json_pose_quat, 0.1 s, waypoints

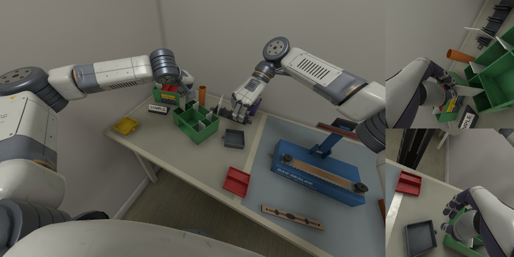R 533 -73 174, -2 3 -100, -81 59 3, 14, tips 15 33 125, 23 61 125, 6 62 126, -10 40 66, -22 39 60. L 611 186 180, 24 32 -92, -88 48 -7, 0, tips 15 -42 125, 24 -54 126, 7 -56 125, -10 -43 56, -22 -42 51. Base. Head 14 49. Camera 126 18 534, 64 16 -75, 24 -97 0
{"right": {"position": [0.533, -0.073, 0.174], "rotation": [0.005, 0.454, -0.891, -0.017], "gripper": 0.014, "thumb": [0.015, 0.033, 0.125], "index": [0.023, 0.061, 0.125], "middle": [0.006, 0.062, 0.126], "ring": [-0.010, 0.040, 0.066], "little": [-0.022, 0.039, 0.060]}, "left": {"position": [0.611, 0.186, 0.180], "rotation": [0.190, -0.506, 0.838, 0.076], "gripper": 0.000, "thumb": [0.015, -0.042, 0.125], "index": [0.024, -0.054, 0.126], "middle": [0.007, -0.056, 0.125], "ring": [-0.010, -0.043, 0.056], "little": [-0.022, -0.042, 0.051]}, "base": [0.000, 0.000, 0.000], "head": [0.240, 0.851]}

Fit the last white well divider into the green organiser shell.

{"right": {"position": [0.532, -0.072, 0.174], "little": [-0.021, 0.039, 0.060]}, "left": {"position": [0.612, 0.188, 0.176], "rotation": [0.188, -0.506, 0.839, 0.073], "thumb": [0.018, -0.056, 0.119], "index": [0.022, -0.047, 0.123], "middle": [0.006, -0.051, 0.123], "ring": [-0.010, -0.042, 0.056]}, "head": [0.238, 0.851]}
